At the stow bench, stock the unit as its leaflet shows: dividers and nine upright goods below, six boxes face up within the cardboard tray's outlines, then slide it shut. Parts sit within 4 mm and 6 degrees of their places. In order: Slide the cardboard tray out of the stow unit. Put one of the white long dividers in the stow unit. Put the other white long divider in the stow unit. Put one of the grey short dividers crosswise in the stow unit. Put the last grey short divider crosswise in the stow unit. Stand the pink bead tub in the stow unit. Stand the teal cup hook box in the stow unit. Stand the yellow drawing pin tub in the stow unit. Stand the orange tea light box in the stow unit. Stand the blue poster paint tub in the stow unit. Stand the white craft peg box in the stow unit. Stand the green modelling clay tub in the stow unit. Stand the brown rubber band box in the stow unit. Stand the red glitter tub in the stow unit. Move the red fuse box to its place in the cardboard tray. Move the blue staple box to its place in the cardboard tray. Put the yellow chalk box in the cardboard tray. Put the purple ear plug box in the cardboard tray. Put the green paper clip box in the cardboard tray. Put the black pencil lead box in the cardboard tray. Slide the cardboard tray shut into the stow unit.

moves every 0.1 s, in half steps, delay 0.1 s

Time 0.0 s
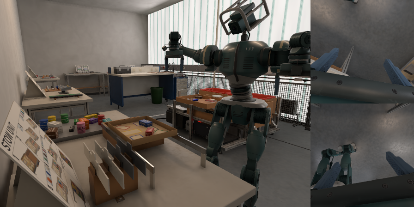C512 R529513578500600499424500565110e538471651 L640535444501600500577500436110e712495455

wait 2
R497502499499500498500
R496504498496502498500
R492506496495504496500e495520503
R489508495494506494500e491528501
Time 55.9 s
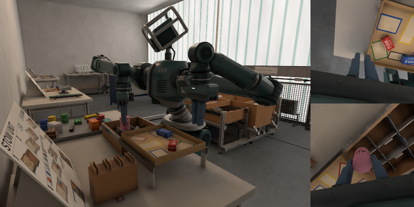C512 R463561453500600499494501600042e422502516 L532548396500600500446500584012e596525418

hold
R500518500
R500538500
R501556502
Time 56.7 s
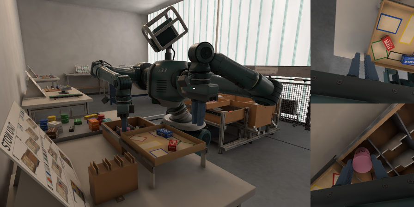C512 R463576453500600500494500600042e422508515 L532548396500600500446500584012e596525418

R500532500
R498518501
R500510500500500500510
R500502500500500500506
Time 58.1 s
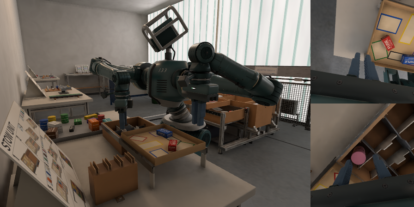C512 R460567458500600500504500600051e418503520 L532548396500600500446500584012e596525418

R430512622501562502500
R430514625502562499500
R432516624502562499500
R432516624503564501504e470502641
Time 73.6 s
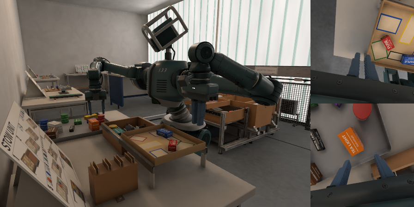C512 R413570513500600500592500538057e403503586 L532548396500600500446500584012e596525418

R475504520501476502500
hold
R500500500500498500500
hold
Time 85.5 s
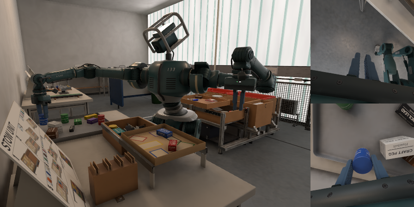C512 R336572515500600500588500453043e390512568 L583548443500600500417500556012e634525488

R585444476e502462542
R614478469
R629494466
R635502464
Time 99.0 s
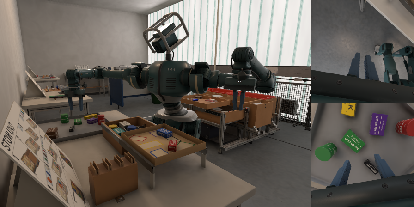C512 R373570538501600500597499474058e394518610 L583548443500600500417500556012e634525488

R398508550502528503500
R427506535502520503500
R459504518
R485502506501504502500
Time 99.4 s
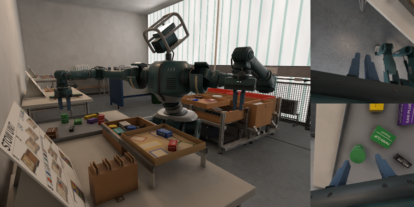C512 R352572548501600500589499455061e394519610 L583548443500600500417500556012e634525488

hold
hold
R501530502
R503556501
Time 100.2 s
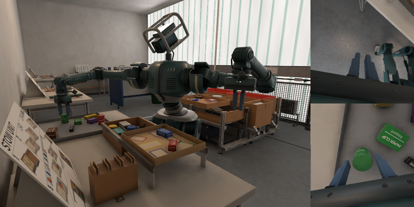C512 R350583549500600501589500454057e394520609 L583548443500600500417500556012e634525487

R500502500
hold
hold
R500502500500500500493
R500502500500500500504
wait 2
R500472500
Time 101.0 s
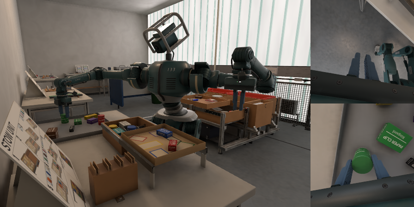C512 R350584549500600501589500454045e394520609 L583548443500600500417500556012e634525487

R500438500
R501400497
R510382493
R544402473500500500500
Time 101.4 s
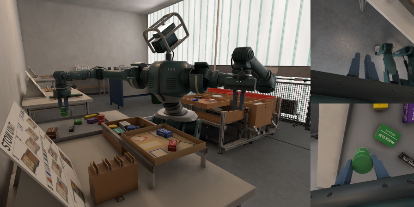C512 R351570549500600500589500454045e394519610 L583548443500600500417500556012e634525487

R584438453
R609474440
R619494436
R622504434e493480476
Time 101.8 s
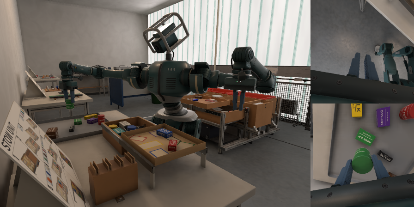C512 R368558539499600500589501454045e394517609 L583548443500600500417500556012e634525487

R624504433e490472463
R622502434499502498500e489468455
R622504434e488466443
R622504434e489460427
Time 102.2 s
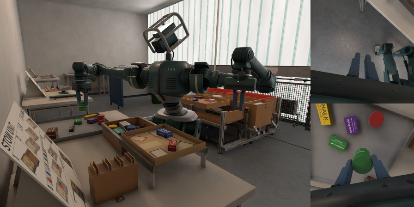C512 R393559526499600501588501453045e392513601 L583548443500600500417500556012e634525488

R624506433
R624506433
R624504433
R625504435e516456385
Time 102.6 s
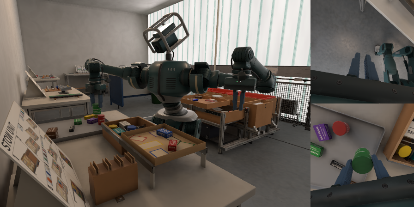C512 R418560512499600501588501453045e390504584 L583548443500600500417500556012e634525487

R625504435e526460378
R624504433e538464375
R624504433e548472375
R624504433499502498500e561476379
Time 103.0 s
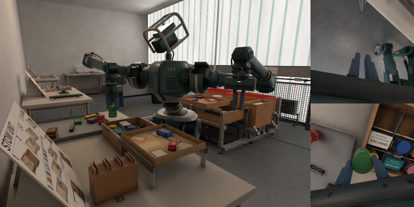C512 R443560499499600501588501453045e396496559 L583548443500600500417500556012e634525487

R624504433e571482384
R624504433e580488390
R624504433e587496397
R622504434e594500407
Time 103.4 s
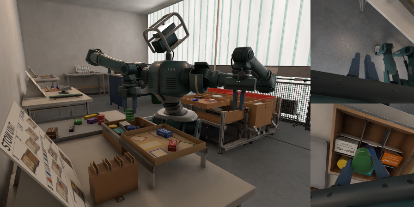C512 R468561485499600501588501452045e410492535 L583548443500600500417500556012e634525488

R616504436e596504421
R593502449499502498500
R569502463
R537500480
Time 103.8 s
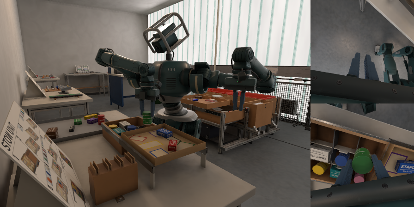C512 R489561474499600501588501452045e429492518 L584548443500600500417500556012e634525487

R513502491499500498500
R501500497
hold
hold
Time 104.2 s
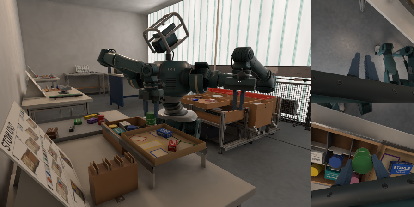C512 R492562472500600500587500452045e433493516 L583548443500600500417500556012e634525487

hold
R503518501
R506538501
R504556502
R503562501
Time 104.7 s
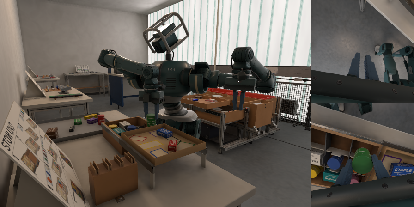C512 R493566472500600500587500452045e434495515 L583548443500600500417500556012e634525487

R500562500
R500556500
R501544502
R501534502
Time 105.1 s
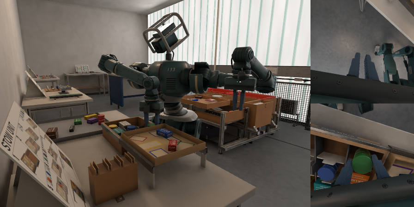C512 R493578472500600500587500452045e434501512 L583548443500600500417500556012e634525487

R500518500
R500508500500500500510
R500502500500500500505
R500502500
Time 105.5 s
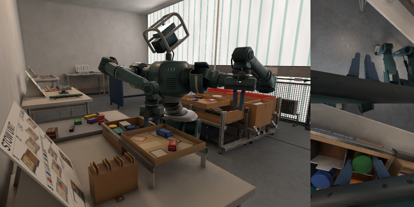C512 R493583472500600500587500452051e434503511 L583548443500600500417500556012e634525487

hold
hold
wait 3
R500470500
R496440501
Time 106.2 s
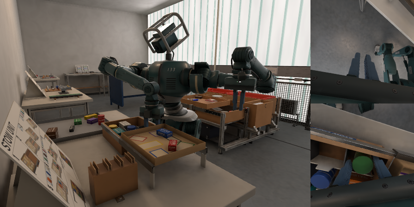C512 R493583472500600500587500452050e435504511 L583548443500600500417500556012e634525487

R474414501500496500500
R446416505500490500500
R407446505500482500500
R379486507500476500503
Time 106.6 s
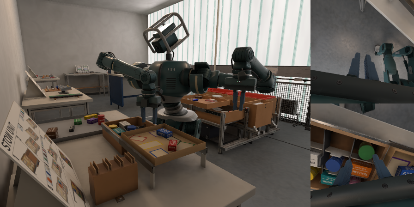C512 R488568472500600500589500454050e429496516 L584548443500600500417500556012e634525487

R365510507500474500500
R361514509500474500500e423516564
R363512511500476500500e433516565
R364512510500476500500e438518569
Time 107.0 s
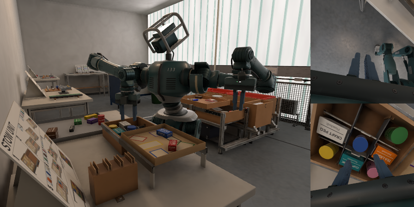C512 R461567474500600500596500471053e412498529 L583548443500600500417500556012e634525488

R363512508501474502500e447520565
R363510508501474502500
R363510508500474500500
R363512508500474500503
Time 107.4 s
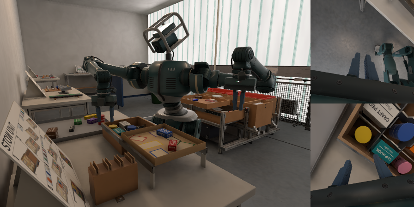C512 R433569476500600500599500489053e401502543 L583548443500600500417500556012e634525488

R363512508500474500500
R364512510501474502500
R363510508499474503500
R363510508498474501500e492516510
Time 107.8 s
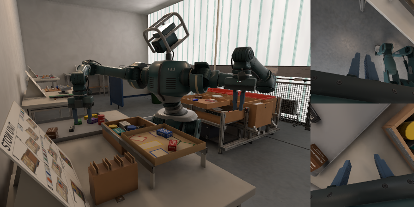C512 R404572478501600501600499507056e395508552 L583548443500600500417500556012e634525488

R363510508498474501500e497514499
R372512507500474500500
R398510506501480502500
R429506502499486503500
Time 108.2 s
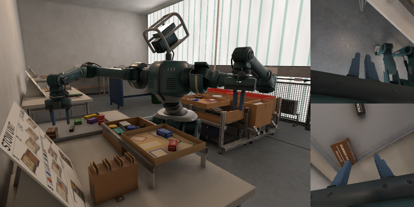C512 R376574480501600500597499525056e394511552 L583548443500600500417500556012e634525488

R464502500499492503500
R487500499
hold
hold
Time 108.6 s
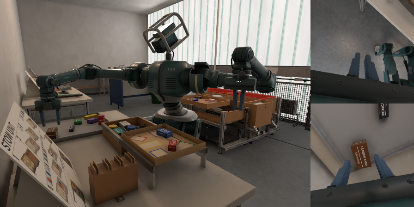C512 R366575481500600500595500532056e395513549 L583548443500600500417500556012e634525488

R502520499
R499540498
R499546498
R500536500500500500480
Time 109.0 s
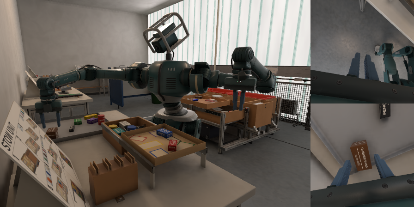C512 R366578480500600500595500532056e395515549 L583548443500600500417500556012e634525488

R500520500
R500510500
hold
hold
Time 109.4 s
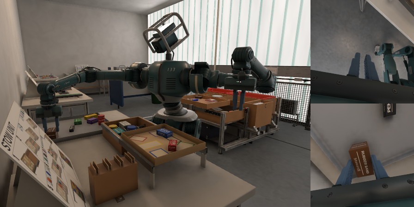C512 R366583480500600501595500532041e395517548 L583548443500600500417500556012e634525488

hold
R500502500499500498494
hold
hold
R500474500500500500500
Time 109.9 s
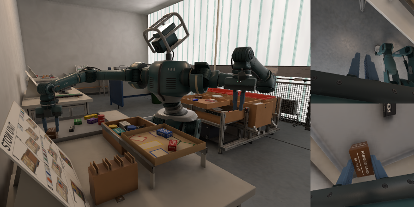C512 R366583480500600500595500532041e395518548 L583548443500600500417500556012e634525488

R500442500
R502402499
R512384499
R548402504500498500500
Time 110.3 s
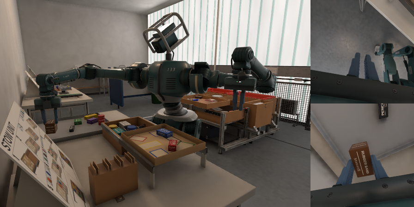C512 R366569480500600500595500532041e395513549 L583548443500600500417500556012e634525488

R590438509500494500500e493454536
R620474510500492500500e493468539
R630494511502492499500
R635504510502492499500
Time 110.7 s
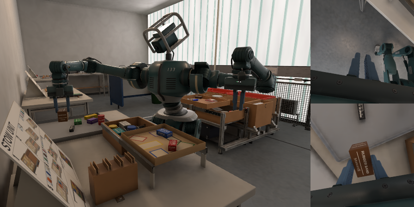C512 R385558482499600500593501535041e394504556 L583548443500600500417500556012e634525488

R637504509501492497500
R638504511501492497500
R636504512501492497500
R638504511499492498500e514484471
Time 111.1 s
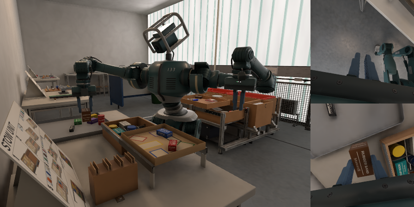C512 R413559484499600500591500541041e395502557 L583548443500600500417500556012e634525487

R638504511499492498500e522476461
R638504511502492499500e527480450
R635506510502492499500e533484442
R635504510501492497500e541482436
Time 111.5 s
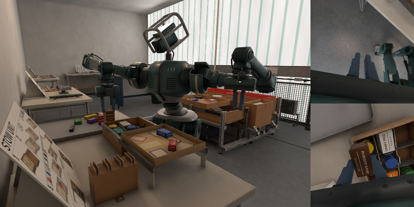C512 R441560486499600500589500546041e399498549 L583548443500600500417500556012e634525488

R635504510499492498500
R633504511499492498500
R626504511500492500500
R602502508502494499500
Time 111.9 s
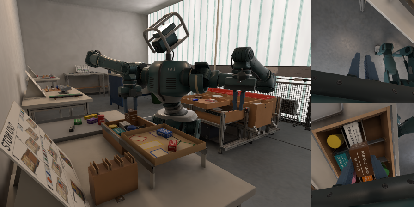C512 R469561488499600500586500551041e409494535 L583548443500600500417500556012e634525488

R571500505501496497500
R536500503
hold
hold
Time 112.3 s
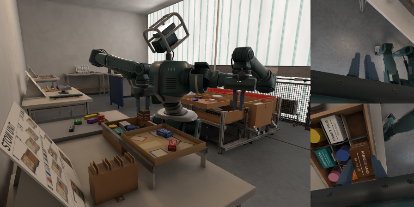C512 R482561490500600500585500553041e418493526 L583548443500600500417500556012e634525487

hold
R500500500
R500504500
R499520498
R499538498500498500500
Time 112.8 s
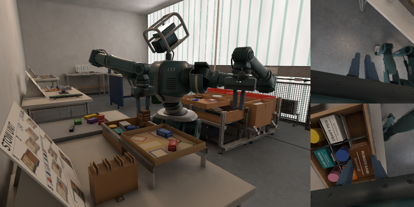C512 R482562490500600500585500553041e418493526 L583548443500600500417500556012e634525488

R498556501
R498564501
R500566500e503526486
R501558502
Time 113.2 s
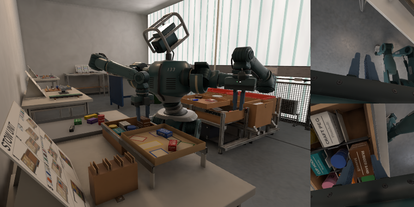C512 R481574489500600500584499554041e417499524 L583548443500600500417500556012e634525488

R501546502
R501534502
R500520500
R499508498500500500510
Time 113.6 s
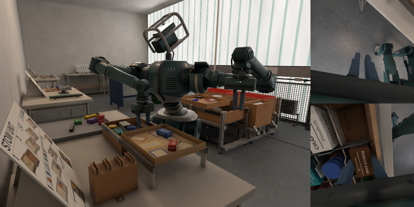C512 R481583489500600500584500554041e418503522 L583548443500600500417500556012e634525488

R500502500500500500505
R500502500
hold
R503502501500500500500
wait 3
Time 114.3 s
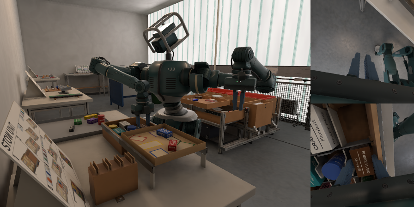C512 R481583489500600500584500554045e418503521 L583548443500600500417500556012e634525488

R501472502
R498440504
R483410514
R459406528500500500503
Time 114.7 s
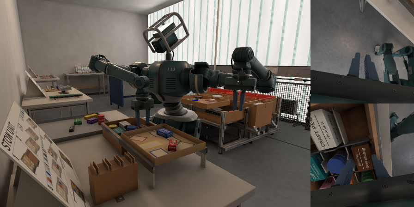C512 R481575490500600500584500554045e418501523 L583548443500600500417500556012e634525488

R425440550
R402484569e423494603
R387510579e418512621
R385514580501500502504e422522635
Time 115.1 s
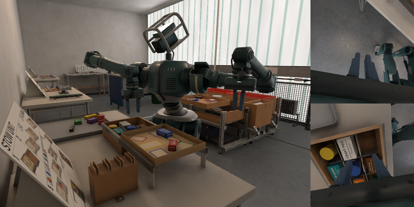C512 R465565501500600499584500554048e406495539 L583548443500600500417500556012e634525488

R386514582e435534643
R385514583e450542655
R384512581e467550662
R385512580501500502504e484560665
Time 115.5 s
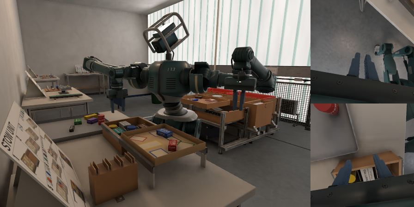C512 R441568518500600499584500554052e392502569 L583548443500600500417500556012e634525488

R388512581e504564656
R391512578
R410512563
R437510545
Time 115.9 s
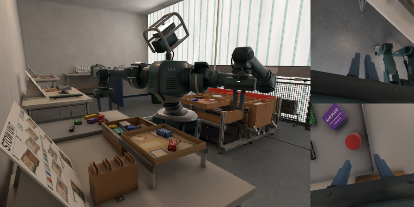C512 R419570534500600499584500554056e392514602 L583548443500600500417500556012e634525488

R465504524
hold
hold
hold
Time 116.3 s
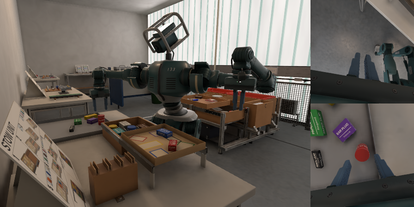C512 R413571538500600500584500554056e395520611 L583548443500600500417500556012e634525488

hold
R499520503
R498538504
R499546503
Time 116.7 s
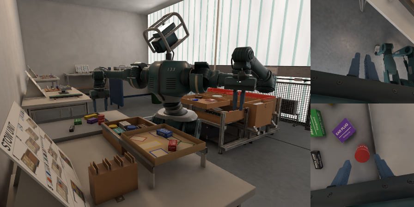C512 R413574538500600500584500554056e395520611 L583548443500600500417500556012e634525488

R500544500
R500538500
R500528500500500500480
R500516500
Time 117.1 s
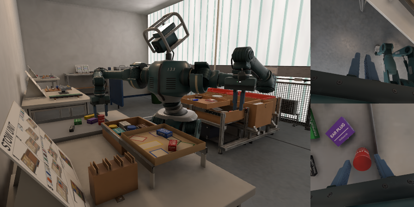C512 R412582539500600500584500554056e395521611 L583548443500600500417500556012e634525488

R500508500
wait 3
R500500500500500500494
hold
hold
R500470500
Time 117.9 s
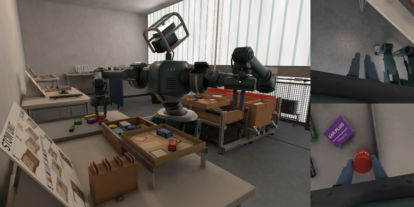C512 R412584538500600500584500554040e395521611 L583548443500600500417500556012e634525488

R500434500
R503398498500498500500
R513382491502492499500
R552408470502472499500e481452443
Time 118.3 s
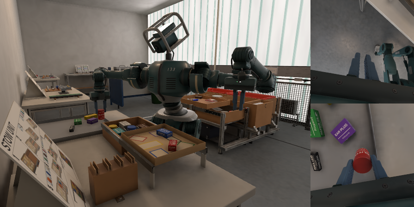C512 R413572538500600500584500554040e395520612 L583548443500600500417500556012e634525488

R593450449502450499500e473432407
R617484438500438500500e479424376
R625502432499434498500e492426356
R627510431501432497500e506434341
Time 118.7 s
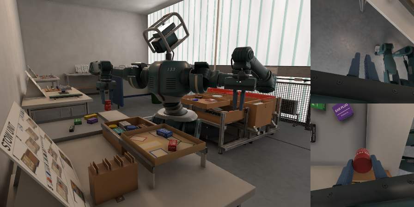C512 R429558530499600500565500576040e391508594 L583548443500600500417500556012e634525488

R627510431501432497500e525444333
R627508431499432496500e542458337
R623508436498436497500e555472349
R599508447498448497500e555486381
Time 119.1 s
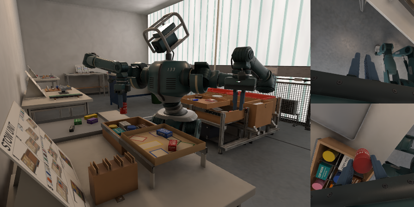C512 R454560516499600501522499598040e396495560 L583548443500600500417500556012e634525487

R571506462499462498500
R539502479499480498500
hold
hold
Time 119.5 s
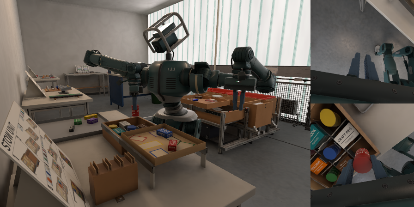C512 R470561507499600500494500600040e405493542 L583548443500600500417500556012e634525488

hold
hold
R501520497
R499540496
